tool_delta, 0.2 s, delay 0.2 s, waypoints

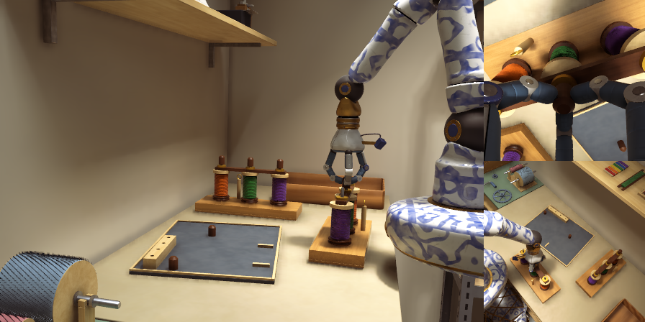R 282 242 1275, 2 100 -1, -92 1 -39, 15, tips 0 -16 131, 13 8 131, -13 7 131. Base. Camera 1189, 0 14 99, 100 -2 0

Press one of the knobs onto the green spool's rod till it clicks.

R500500511500500500485t500512493i483491487m516491487 B500500500
